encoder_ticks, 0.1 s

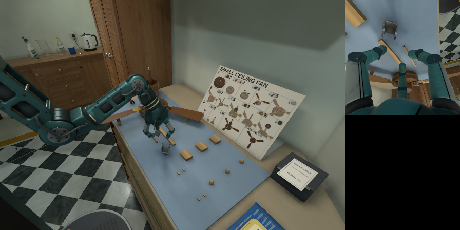R joints 2 13 101 -20 -87 -125, 501 -19 102, 8 23 -97, -55 82 15, 47, tips 0 -48 153, 21 12 152, -20 12 153. Torso joints 804. Base. Camera 278 -506 566, 43 69 -58, 84 -54 -2
2073,2194,3194,1825,1061,627,47,0,-48,153,21,12,152,-20,12,153,804,0,0,2048

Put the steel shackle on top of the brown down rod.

2064,2189,3160,1760,1126,513,47,0,-49,152,21,12,153,-20,12,153,804,0,0,2048
